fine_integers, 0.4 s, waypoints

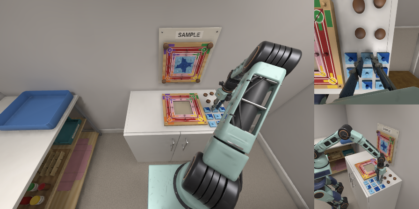R 514 -317 832, -1 0 -100, 26 -97 -1, 28. Base. Camera -3 133 1509, 63 -1 -77, -2 -100 0
51350,-31680,83174,-31096,-4142,112,2777,0,0,0

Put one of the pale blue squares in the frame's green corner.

51323,-31651,83185,-31100,-4144,103,0,3,2,0
